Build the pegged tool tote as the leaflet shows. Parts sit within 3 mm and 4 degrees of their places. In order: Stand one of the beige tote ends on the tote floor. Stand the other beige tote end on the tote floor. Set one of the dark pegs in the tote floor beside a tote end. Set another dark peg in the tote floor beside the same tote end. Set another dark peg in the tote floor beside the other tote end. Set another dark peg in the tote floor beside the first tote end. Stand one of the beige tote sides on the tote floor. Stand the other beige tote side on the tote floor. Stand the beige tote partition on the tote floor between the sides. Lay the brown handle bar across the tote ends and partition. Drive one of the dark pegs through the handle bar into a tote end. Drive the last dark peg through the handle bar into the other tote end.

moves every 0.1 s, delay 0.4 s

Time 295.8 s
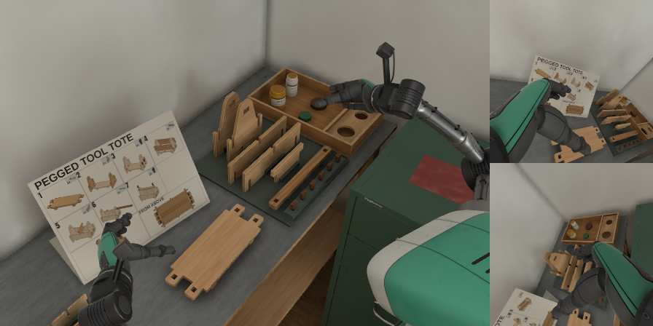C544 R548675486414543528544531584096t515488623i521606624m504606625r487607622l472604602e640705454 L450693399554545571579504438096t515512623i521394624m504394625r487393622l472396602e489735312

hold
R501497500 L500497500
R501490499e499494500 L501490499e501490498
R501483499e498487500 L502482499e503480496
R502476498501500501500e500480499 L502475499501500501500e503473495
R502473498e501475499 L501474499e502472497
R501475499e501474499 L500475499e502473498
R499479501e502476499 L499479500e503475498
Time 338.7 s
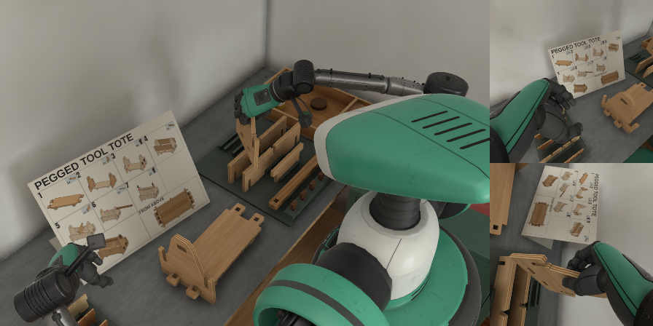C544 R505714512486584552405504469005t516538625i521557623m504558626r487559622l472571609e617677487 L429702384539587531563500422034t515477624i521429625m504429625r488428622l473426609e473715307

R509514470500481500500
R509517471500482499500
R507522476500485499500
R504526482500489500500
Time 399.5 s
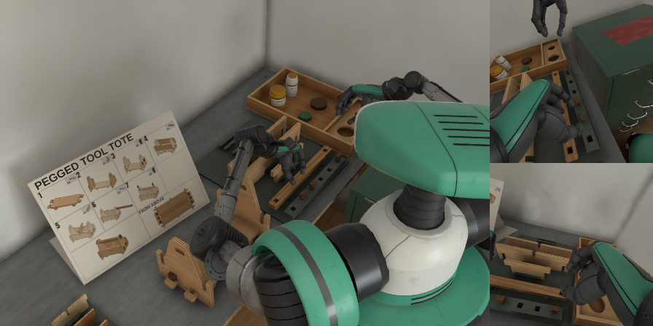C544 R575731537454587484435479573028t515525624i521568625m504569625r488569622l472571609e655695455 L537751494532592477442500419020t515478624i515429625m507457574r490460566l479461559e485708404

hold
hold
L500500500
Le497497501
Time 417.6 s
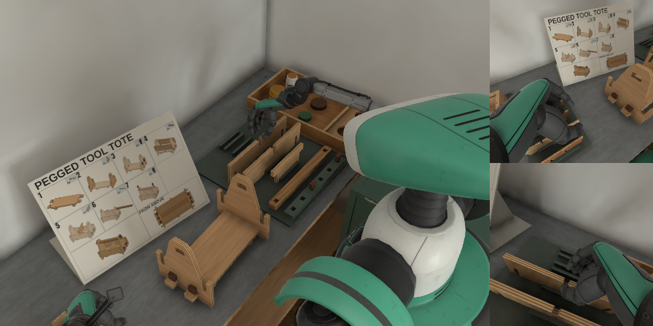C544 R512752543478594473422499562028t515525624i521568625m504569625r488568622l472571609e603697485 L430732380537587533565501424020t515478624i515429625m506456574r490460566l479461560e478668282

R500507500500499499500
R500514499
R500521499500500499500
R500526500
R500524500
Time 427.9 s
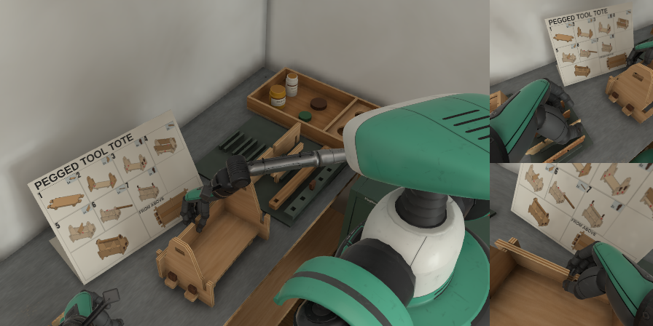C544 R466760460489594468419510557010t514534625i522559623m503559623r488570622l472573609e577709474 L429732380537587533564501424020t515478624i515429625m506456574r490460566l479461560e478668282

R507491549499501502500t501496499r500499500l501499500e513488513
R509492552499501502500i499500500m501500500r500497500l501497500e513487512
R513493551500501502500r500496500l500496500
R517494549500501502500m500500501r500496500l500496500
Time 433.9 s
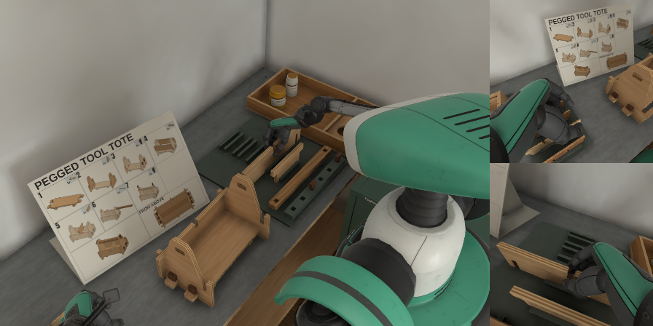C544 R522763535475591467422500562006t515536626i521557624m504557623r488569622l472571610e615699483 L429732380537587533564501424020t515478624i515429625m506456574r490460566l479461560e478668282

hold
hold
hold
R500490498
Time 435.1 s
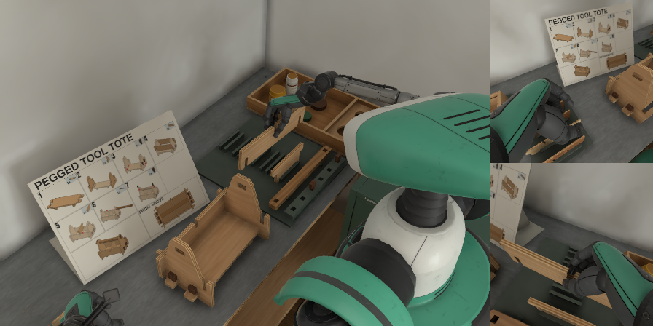C544 R521739532475591467421501561006t515536626i521557624m504557622r488569622l472571610e622690485 L429732380537587533564501424020t515478624i515429625m506456574r490460566l479461560e478668282

R490469460498498499500
R488480455499498499500
R487489451499498499500e501495501
R487495449499498500500
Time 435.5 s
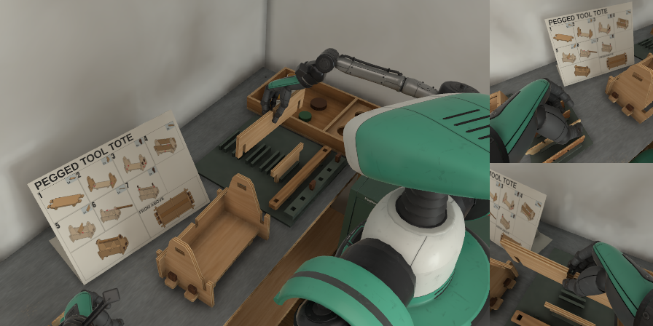C544 R519719523476591465420502559006t515536626i521557624m504557622r488569622l472571610e624683486 L429732380537587533564501424020t515478624i515429625m506456574r490460566l479461560e478668282

R487497449499498500500
R487499449498498500500
R487500449498498499500
R487504449499498499500
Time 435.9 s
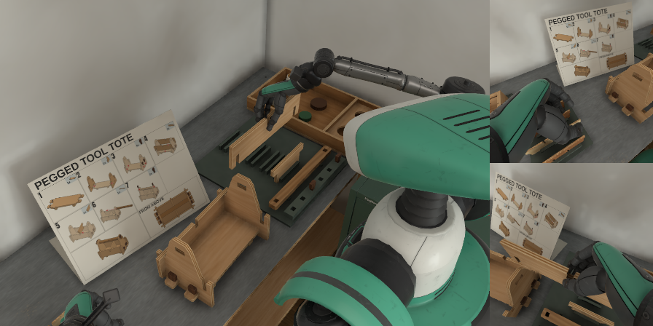C544 R513711502479591464418504557006t515536626i521557624m504557622r488569622l472571610e626681487 L429732380537587533564501424020t515478624i515429625m506456574r490460566l479461560e478668282

R487507450499498500500
R487512451499498500500
R488517452499498499500
R489521454
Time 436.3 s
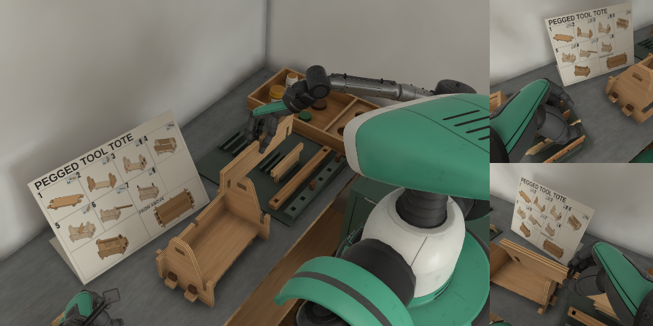C544 R507711480480590462417505555006t515536626i521557624m504557622r488569622l472571610e622683487 L429732380537587533564501424020t515478624i515429625m506456574r490460566l479461560e478668282

R489525456499499500500
R489527459499498500500e478520493
R490527463e480519492
R492527474499499500500e486517492
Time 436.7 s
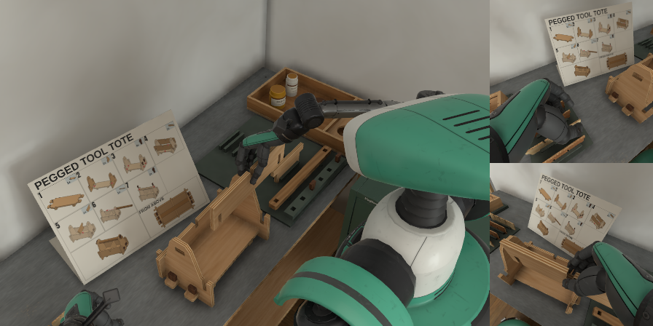C544 R501718459482590460416507553006t515536626i521557624m504557622r488569622l472571610e613690487 L429732380537587533564501424020t515478624i515429625m506456574r490460566l479461560e478668282

R495528484e493515492
R497525493e498511494
R498518499
R499510501
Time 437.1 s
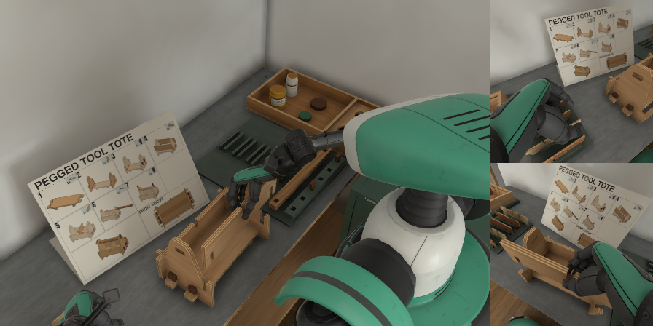C544 R496730442483590459414507551006t515536626i521557624m504557622r488569622l472571610e604699485 L429732380537587533564501424020t515478624i515429625m506456574r490460566l479461560e478668282

hold
R500500500
hold
hold
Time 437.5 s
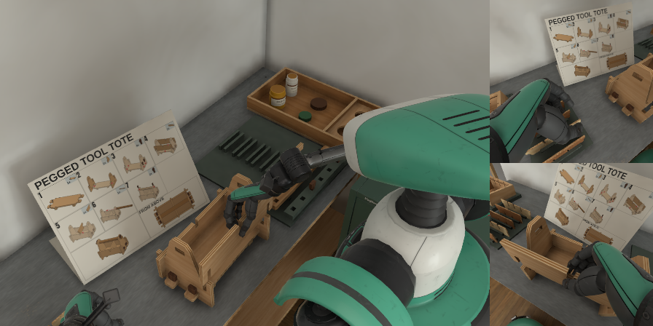C544 R495740440483589458414508551006t515536626i521557624m504557622r488569622l472571610e602704482 L429732380537587533564501424020t515478624i515429625m506456574r490460566l479461560e478668282

hold
R498504501501500499500
R497508502501500498500
R497510502
R499511501
R499513501
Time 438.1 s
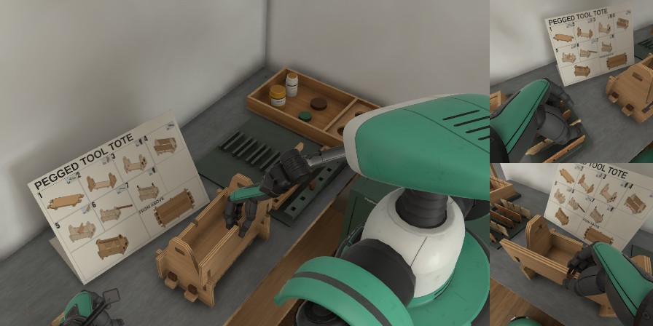C544 R494740440483589459414508551006t515536626i521557624m504557622r488569622l472571610e602705482 L429732380537587533564501424020t515478624i515429625m506456574r490460566l479461560e478668282

R499514501
R499514501
R499513501
R499508500
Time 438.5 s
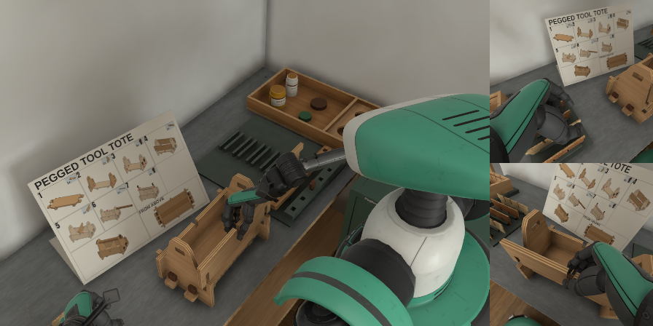C544 R493745441485590459415509551006t515536626i521557624m504557622r488569622l472571610e601706481 L429732380537587533564501424020t515478624i515429625m506456574r490460566l479461560e478668282

R500502500
hold
hold
R500501500
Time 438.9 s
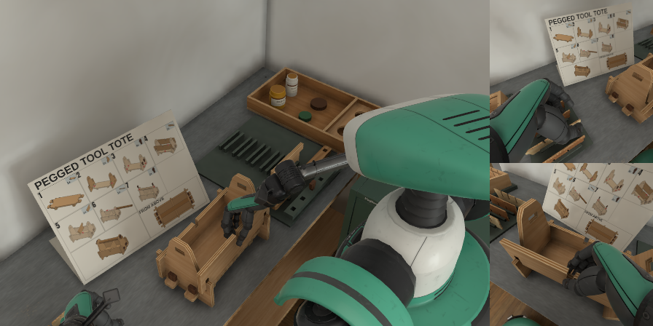C544 R493751441485590459415509551006t515536626i521557624m504557622r488569622l472571610e601708480 L429732380537587533564501424020t515478624i515429625m506456574r490460566l479461560e478668282

R500504500
R500505499
R500505499
R500506500
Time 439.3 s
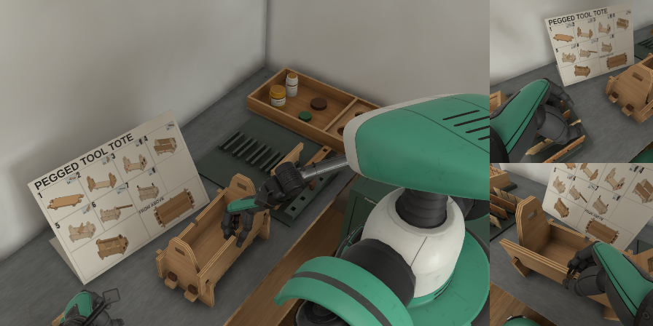C544 R493752441485590459415509551006t515536626i521557624m504557622r488569622l472571610e601708479 L429732380537587533564501424020t515478624i515429625m506456574r490460566l479461560e478668282

R500506500
hold
hold
hold
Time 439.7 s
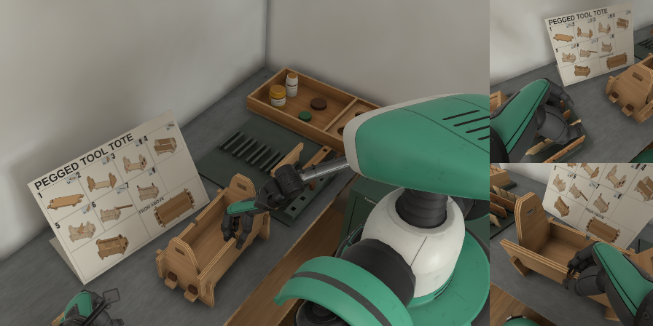C544 R493754441485590459415509551006t515536626i521557624m504557622r488569622l472571610e601709479 L429732380537587533564501424020t515478624i515429625m506456574r490460566l479461560e478668282

R501504501499500500500
R501510501498500499500
R501511500
R500509500
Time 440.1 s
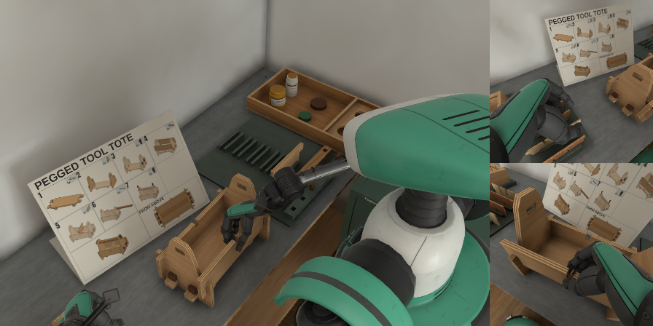C544 R493756441485590459415509551006t515536626i521557624m504557622r488569622l472571610e602710478 L429732380537587533564501424020t515478624i515429625m506456574r490460566l479461560e478668282

R501510500
R501509500501500501500
R500505500
hold
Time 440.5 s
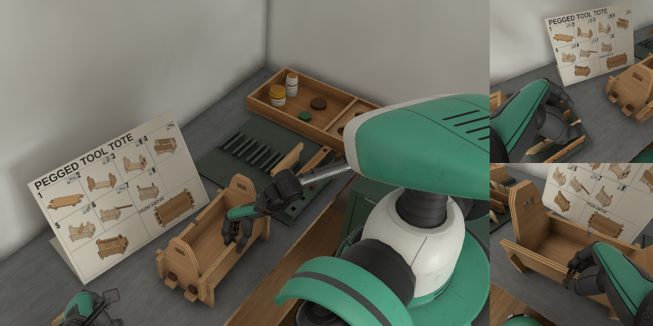C544 R493759441486589458415511551006t515536626i521557624m504557622r488569622l472571610e602710478 L429732380537587533564501424020t515478624i515429625m506456574r490460566l479461560e478668282

R500500500
hold
Rt499504498i500495498m500495497
Rt500501499i500498499m500498499
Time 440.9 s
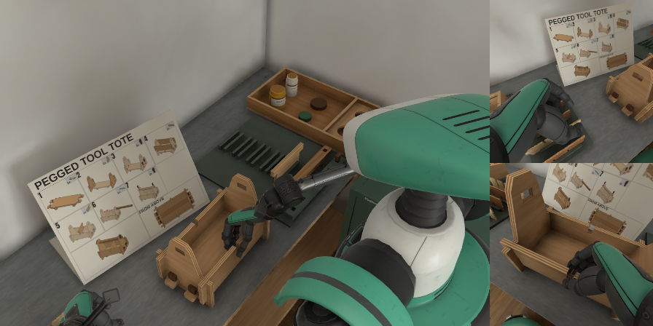C544 R493763441485590458414510551006t515536626i521557624m504557622r488569622l472571610e602712477 L429732380537587533564501424020t515478624i515429625m506456574r490460566l479461560e478668282

R501498500t501500500i500501500m500501500r500501500l500501500
R501490500t500501500i500502500m500502500r500502500l500502500
R501481500t500499500i500502500m500502500r500503500l500503500e499492506
R502472500t500498500i500502500m500502500r500503500l500503500e499489508
R507467499501500499500t500494499i500506501m500506501r500505500l500505500e501488508
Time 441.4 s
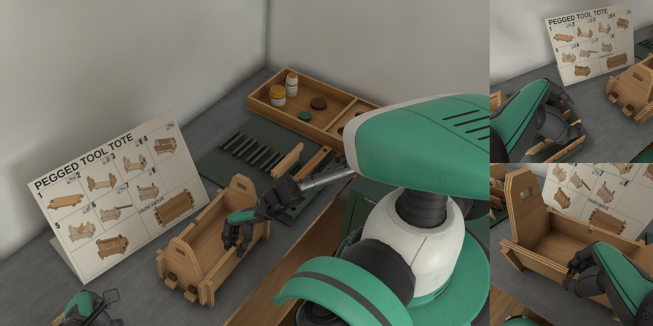C544 R493763441485590458414509551008t515534626i521557623m504557622r488569622l472571610e602712477 L429732380537587533564501424020t515478624i515429625m506456574r490460566l479461560e478668282

R520467497505500497500t500490499i500511501m500511502r500507500l500507500e507486509
R533470498509501495500t500492499i500509501m500510502r500504500l500504500
R540473505511501494500i500504501m500506502r500501500l500501500
R541478514512501493500t500499499i500499500m500500501r500497500l500497500
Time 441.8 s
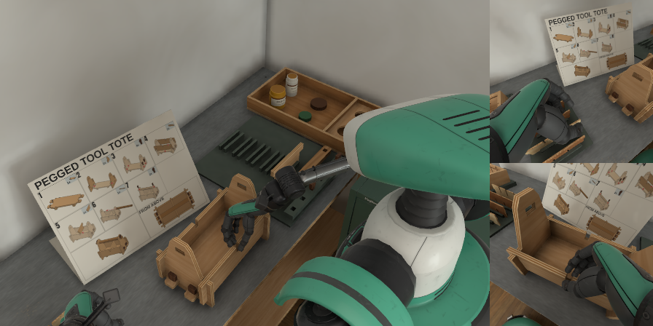C544 R494754441485590459415509551012t515533626i522561624m504560622r488572622l472574610e602709479 L429732380537587533564501424020t515478624i515429625m506456574r490460566l479461560e478668282

R535486528512501493500t500501500m500498501r500496500l500496500
R528494540512500493500r500495500l500496500
R523498546512500493500r500496500l500496500
R521499547511501493500r500496500l500496500
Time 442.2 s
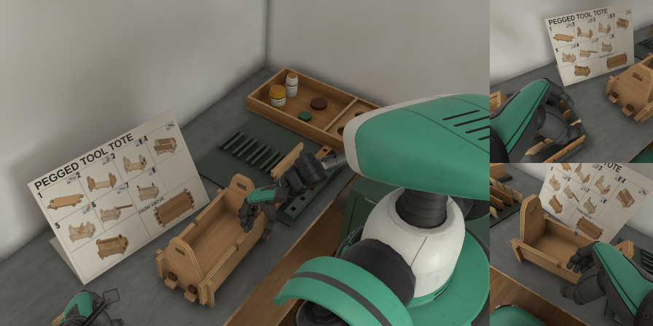C544 R508741442491595471416508554031t515524625i522570625m504571625r488577622l472579610e608702483 L429732380537587533564501424020t515478624i515429625m506456574r490460566l479461560e478668282

R521500547511501493500r500497500
R520500547511501494500
R518501548512501494500
R516503548512501493500
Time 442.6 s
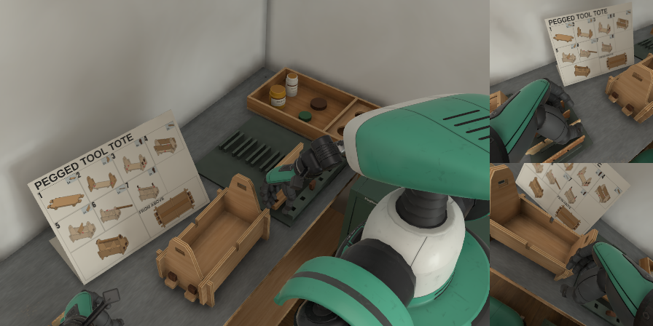C544 R521738460500599489417506556028t515525625i522569625m504568625r488571622l472573610e619692485 L429732380537587533564501424020t515478624i515429625m506456574r490460566l479461560e478668282

R512506549512501494500
R508508550512501494500
R505510550512502494500e496501501
R501511549512502494500e491503503
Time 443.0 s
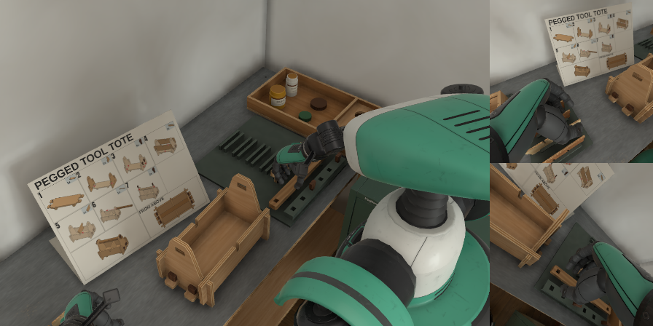C544 R530738481510599505419505558028t515525625i522569625m504568625r488569622l472571610e628684485 L429732380537587533564501424020t515478624i515429625m506456574r490460566l479461560e478668282

R498513549512501494500
R496515548511500494500
R496518541509501496500
R496521530508501497500
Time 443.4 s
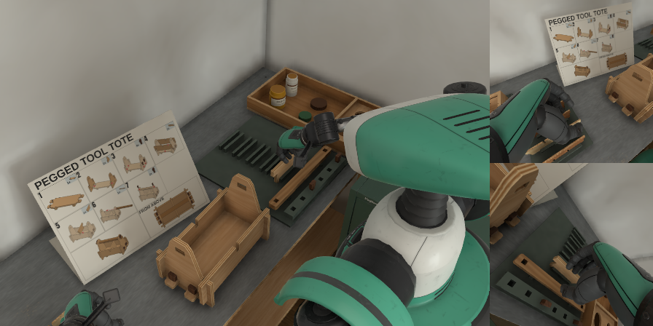C544 R534742504520596522421503561028t515525625i522568625m504568625r488569622l472571610e629682485 L429732380537587533564501424020t515478624i515429625m506456574r490460566l479461560e478668282

R498522516
R499519506502500500500
R499512501
hold
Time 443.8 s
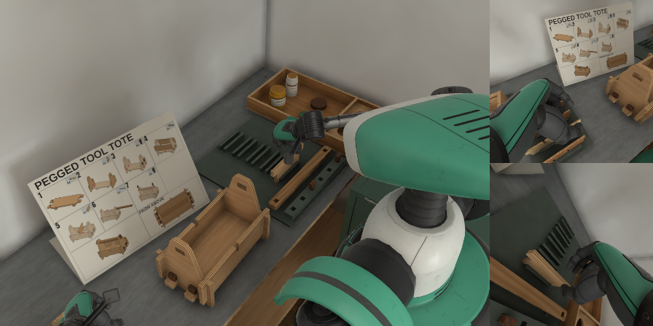C544 R533749523528590534422501563028t515525625i522568625m504568625r488569622l472571610e623686486 L429732380537587533564501424020t515478624i515429625m506456574r490460566l479461560e478668282

R500500499
hold
R500501500
R500506500
